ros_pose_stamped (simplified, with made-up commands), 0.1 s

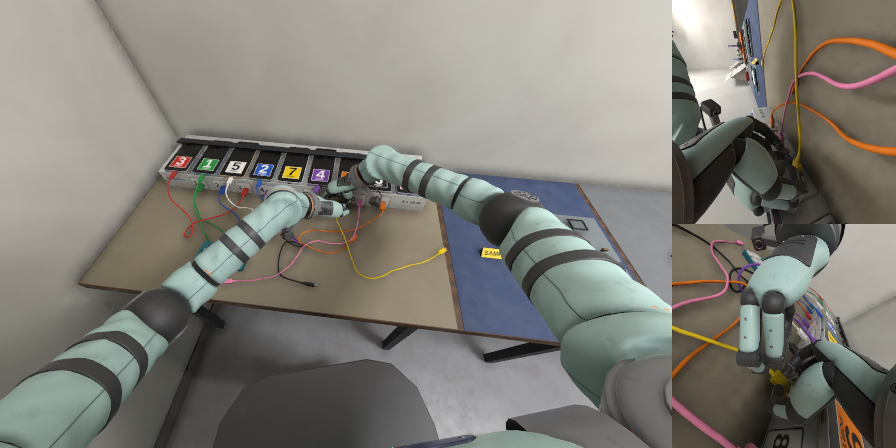R 612 -93 779, 9 3 -100, 28 96 6, 5, tips 15 27 91, 16 51 91, 6 38 52. L 580 -81 801, 70 -19 -69, 26 97 0, 14, tips 14 -20 91, 14 -58 92, 5 -36 62. Base. Head -9 46. Camera 152 -12 1331, 57 -10 -82, -15 -99 2
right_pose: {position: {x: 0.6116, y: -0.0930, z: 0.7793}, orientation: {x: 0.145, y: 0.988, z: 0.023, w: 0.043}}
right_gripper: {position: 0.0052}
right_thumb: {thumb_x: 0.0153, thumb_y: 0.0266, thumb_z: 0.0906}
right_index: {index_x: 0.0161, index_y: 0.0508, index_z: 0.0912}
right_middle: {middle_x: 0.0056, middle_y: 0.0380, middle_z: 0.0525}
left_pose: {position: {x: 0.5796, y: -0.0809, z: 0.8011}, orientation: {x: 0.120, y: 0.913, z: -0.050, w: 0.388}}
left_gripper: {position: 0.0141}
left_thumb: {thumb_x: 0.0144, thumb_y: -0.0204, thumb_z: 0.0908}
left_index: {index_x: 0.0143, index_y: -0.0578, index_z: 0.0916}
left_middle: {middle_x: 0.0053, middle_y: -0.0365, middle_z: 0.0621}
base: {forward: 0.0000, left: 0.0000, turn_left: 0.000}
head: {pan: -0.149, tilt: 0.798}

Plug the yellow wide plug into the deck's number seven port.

right_pose: {position: {x: 0.6123, y: -0.0936, z: 0.7790}, orientation: {x: 0.145, y: 0.988, z: 0.024, w: 0.042}}
right_gripper: {position: 0.0000}
right_thumb: {thumb_x: 0.0153, thumb_y: 0.0396, thumb_z: 0.0847}
right_index: {index_x: 0.0181, index_y: 0.0388, index_z: 0.0842}
right_middle: {middle_x: 0.0056, middle_y: 0.0380, middle_z: 0.0524}
left_pose: {position: {x: 0.5876, y: -0.0907, z: 0.7882}, orientation: {x: 0.120, y: 0.913, z: -0.050, w: 0.388}}
left_gripper: {position: 0.0067}
left_thumb: {thumb_x: 0.0143, thumb_y: -0.0214, thumb_z: 0.0898}
left_index: {index_x: 0.0143, index_y: -0.0567, index_z: 0.0906}
left_middle: {middle_x: 0.0050, middle_y: -0.0365, middle_z: 0.0614}
